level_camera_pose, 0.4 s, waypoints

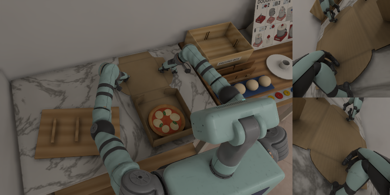R 205 1005 845, 9 99 9, -99 8 10, 29, tips 11 8 93, 14 62 90, 5 36 61. L -45 1005 747, -13 99 0, -65 -8 -76, 29, tips 12 -11 91, 13 -68 91, 5 -36 62. Base. Camera 1009, 7 83 56, 100 -9 0
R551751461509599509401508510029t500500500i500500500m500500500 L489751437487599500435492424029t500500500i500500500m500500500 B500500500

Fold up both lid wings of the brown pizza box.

R550750461517597516402515511016t503505497i499505501m500500502 L490750437477597500436485425013t504496497m500500499
